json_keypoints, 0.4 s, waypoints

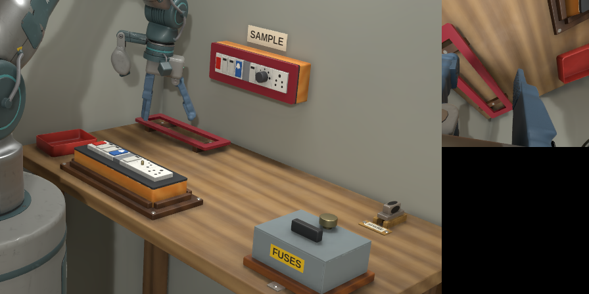R 444 467 75, -12 3 -99, -93 34 12, 90. Camera -10 -1122 581, 35 88 -33, 93 -35 7
{"arm": {"points": [458.3, 463.3, 194.5, 495.2, 448.3, 68.8, 392.9, 485.3, 82.0]}}

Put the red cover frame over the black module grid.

{"arm": {"points": [505.2, 510.6, 178.3, 538.7, 520.4, 51.1, 436.0, 486.4, 68.7]}}
